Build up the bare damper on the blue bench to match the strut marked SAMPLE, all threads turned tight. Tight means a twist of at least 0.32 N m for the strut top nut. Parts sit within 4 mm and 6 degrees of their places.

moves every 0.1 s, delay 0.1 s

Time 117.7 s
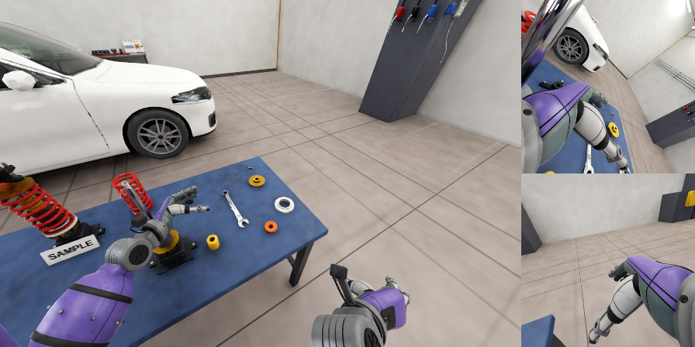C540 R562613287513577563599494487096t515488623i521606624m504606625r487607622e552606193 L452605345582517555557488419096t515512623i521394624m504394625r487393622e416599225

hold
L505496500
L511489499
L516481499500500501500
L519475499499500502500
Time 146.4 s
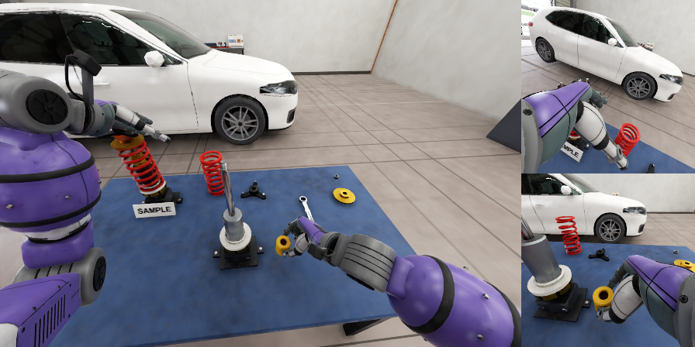C540 R518607311445584505509500600022t515520624i515568625m507544563r490543556e604576241 L437547350551570550570500428096t515512623i521394624m504394625r487393622e417582278

R486448504e494488528
R485447504e491486532
R485448504e489483533
R485448504
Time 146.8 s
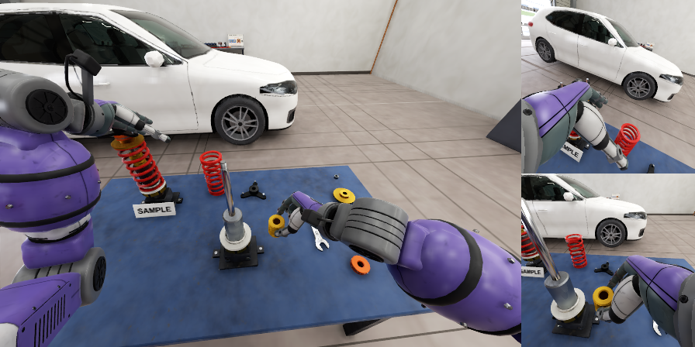C540 R512585313445584505509500600022t515520624i515568625m507545563r490543556e601570254 L437547349551570550570500428096t515512623i521394624m504394625r487393622e417582278

R486447504
R486447504
R485447504
R485448504e481468532
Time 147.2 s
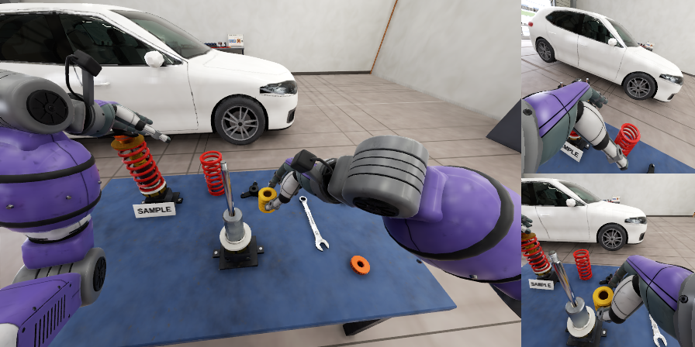C540 R505562314445584505509500600022t515520624i515568625m507545563r490544556e593560269 L437547350551571550570500428096t515512623i521394624m504394625r487393622e417582278

R486448504e481464529
R486450503
R487452503
R490464503
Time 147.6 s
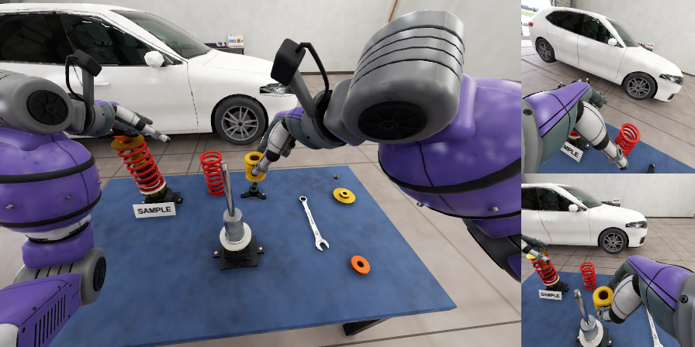C540 R500541316445584505509500600022t515520624i515568625m507545563r490544556e585545280 L437547350551570550570500428096t515512623i521394624m504394625r487393622e417582278

R493475502
R496488501
R499495500
hold
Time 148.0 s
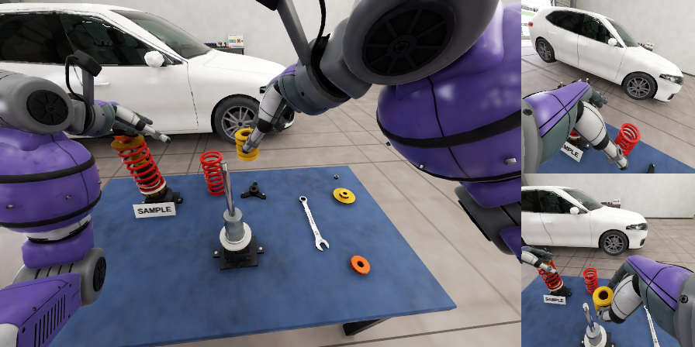C540 R498534316445584505509500600022t515520624i515568625m507545563r490544556e582540283 L437547350551570550570500428096t515512623i521394624m504394625r487393622e417582278

hold
R490500502
R481500503500500501500
R477500503499500501500
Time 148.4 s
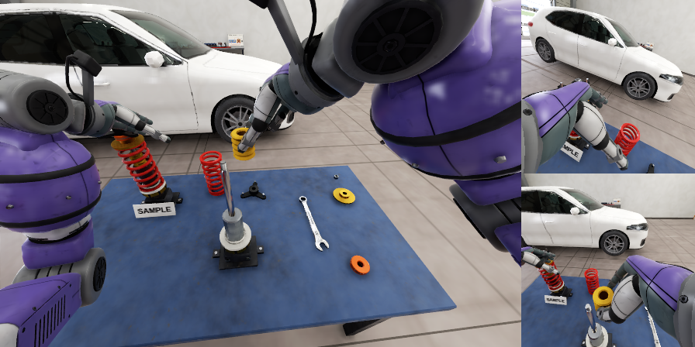C540 R494534317445583505509500600022t515520624i515568625m507545563r490544556e578540284 L437547350551570550570500428096t515512623i521394624m504394625r487393622e417582278

R478500503
R483503502
R489508501500500501500
R494512501
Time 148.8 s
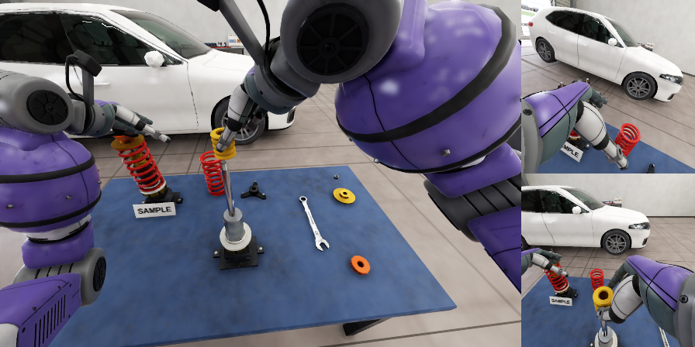C540 R486535318444583504509501600022t515520624i515568625m507545563r490544556e573540287 L437547350551570550570500428096t515512623i521394624m504394625r487393622e417582278

R498514501
R500516500
R500518500e506510496
R500525500e507513495
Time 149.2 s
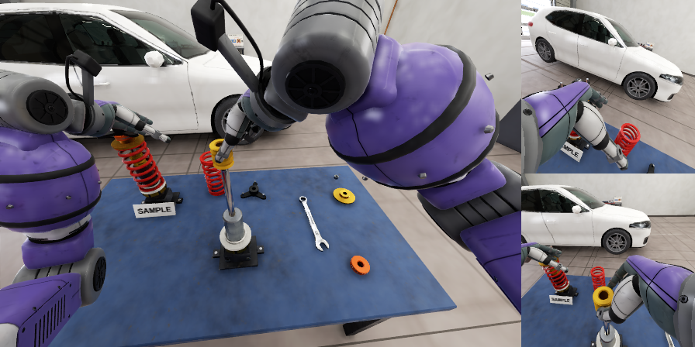C540 R485542318444583504509501600022t515520624i515568625m507545563r490544556e574544285 L437547350551570550570500428096t515512623i521394624m504394625r487393622e417582278

R500531500
R500536500
R500538501
R500538501
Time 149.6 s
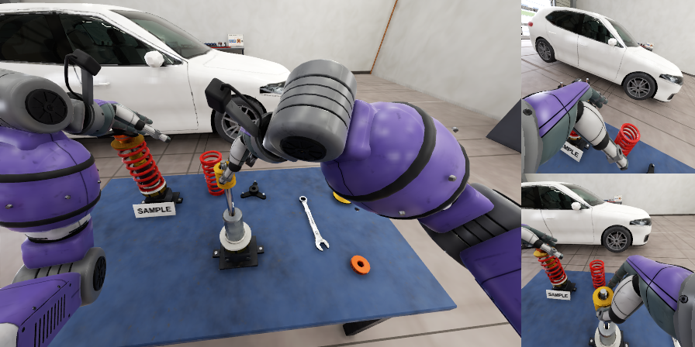C540 R485557318444583504509501600022t516519624i515568625m507545563r490544556e576554282 L437547349551570550570500428096t515512623i521394624m504394625r487393622e417582278

R500538500
R500536500e506519488
R500533500e506516489
R500525501
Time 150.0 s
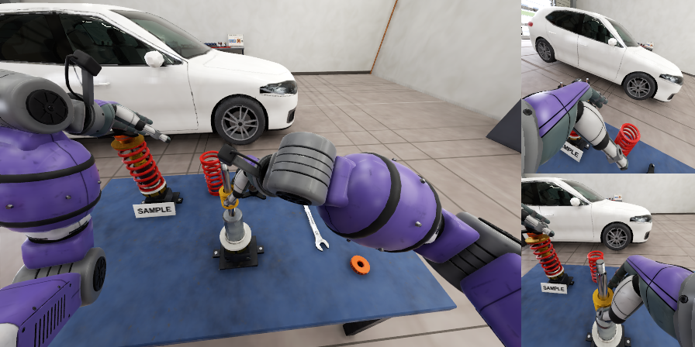C540 R485572318444583504509501600022t516519624i515568625m507545563r490544556e579563277 L437547350551570550570500428096t515512623i521394624m504394625r487393622e417582278

R500520501
R500515500
R500511500
R500507500
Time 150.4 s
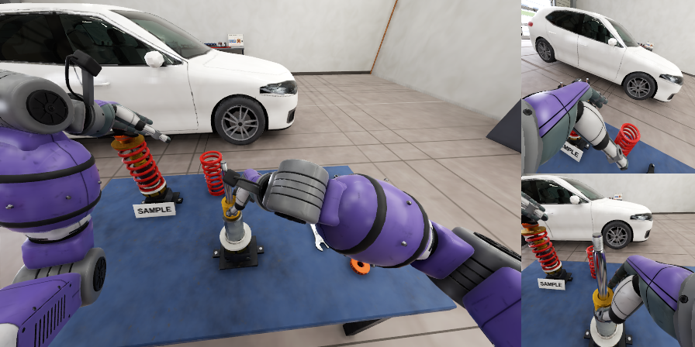C540 R486579318444583504509501600022t516519624i515568625m507545563r490544556e580567274 L437547350551570550570500428096t515512623i521394624m504394625r487393622e417582278

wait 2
Rt500508499i500494499
Rt499500500i500499500
Rt500499500i500501500
Rt500498500i500501500
Rt500498500i500502500
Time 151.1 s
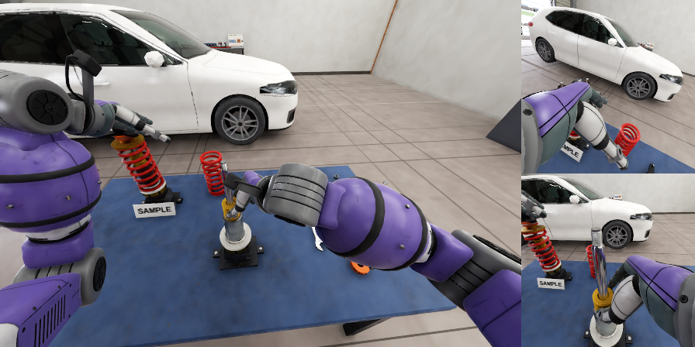C540 R486580318444583504509501600025t516517624i515569625m507545563r490544556e580567274 L437547350551570550570500428096t515512623i521394624m504394625r487393622e417582278

Rt500498500i500503500
Rt500494500i500509500m500499504r500498504
Rt500496500i500509500m500500506r500497506
Rt500498500m500500506r500497507
Ri500503500m500500506r500499505
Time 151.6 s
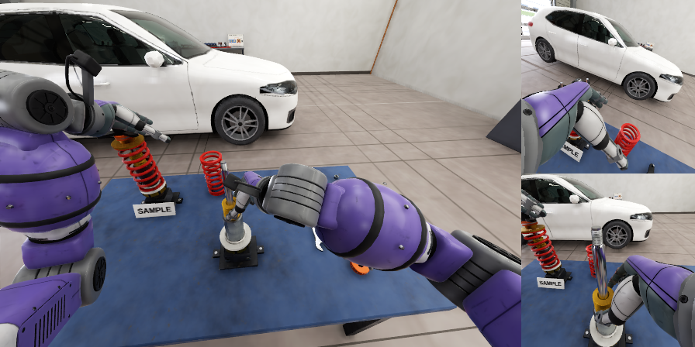C540 R486580318444583504509501600034t516512624i515578625m507544568r490541560e580567274 L437547350551570550570500428096t515512623i521394624m504394625r487393622e417582278

Rm500499505r500500504
hold
Rt499501500r500500502
Rm500500501
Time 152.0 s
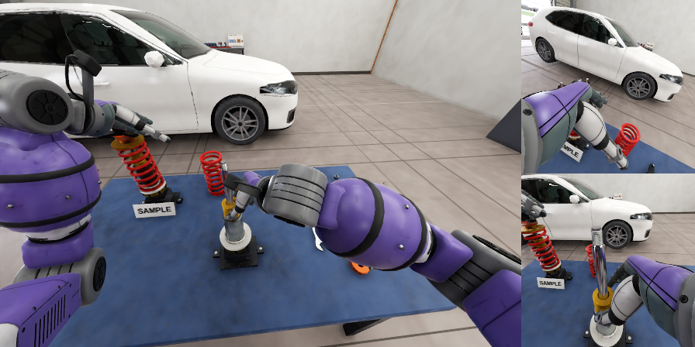C540 R486580318444583504509501600033t515513624i515580625m506543574r490540566e580567274 L437547350551570550570500428096t515512623i521394624m504394625r487393622e417582278

hold
R504495500 L501507501
R510487500 L502519502501498499500
R518480499 L503531506503497498500
R526477498e522484496 L504542511504496497500
R534479498500502500500e528484490 L505549516504495496500
